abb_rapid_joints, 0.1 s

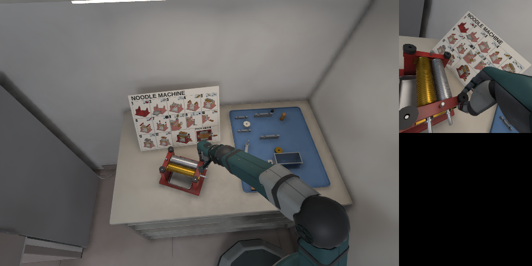R joints 4 23 108 11 11, 637 -16 135, 3 11 -99, 98 -21 0, 9, tips 8 30 124, 15 62 125, 7 44 63. Torso joints 567. Base. Camera 306 237 1012, 43 -31 -85, -58 -81 0
MoveAbsJ [3.7,23.3,108.4,10.6,10.6], vmax, fine, tool0;
g_MoveTo 8.7;
Set_thumb [8.1,29.6,123.9];
Set_index [15.4,62.3,124.6];
Set_middle [6.7,44.4,63.4];
Set_torso [567.5];
Set_base [0.0,0.0,0.0];

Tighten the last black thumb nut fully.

MoveAbsJ [4.8,22.1,112.8,4.3,28.1], vmax, fine, tool0;
g_MoveTo 0.0;
Set_thumb [20.7,56.6,114.0];
Set_index [19.2,39.8,115.6];
Set_middle [6.6,44.3,63.3];
